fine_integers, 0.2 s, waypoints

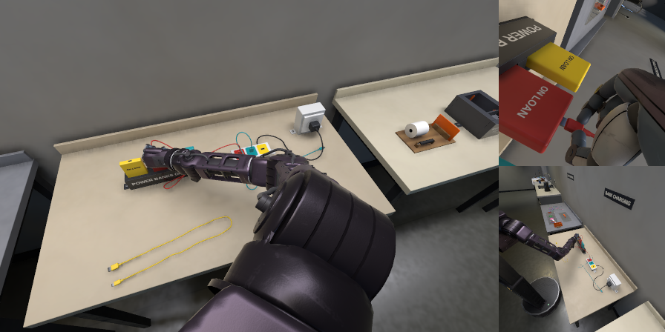R 592 -359 143, 77 -56 -31, 59 80 1, 2, tips 13 27 90, 16 47 92, 6 37 53, -8 36 47, -18 36 43. Base. Head -61 53. Camera 85 -67 718, 29 -53 -80, -88 -48 0
59178,-35855,14336,5989,18106,-4283,213,1328,2744,9037,1569,4687,9219,559,3746,5298,-848,3601,4700,-1834,3551,4281,0,0,0,-10708,9206

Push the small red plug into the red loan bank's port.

59041,-36156,13750,5984,18127,-4312,0,1821,5189,7321,2153,2354,6908,557,3799,5259,-874,3640,4649,-1807,3527,4256,0,2,-1,-10682,9210
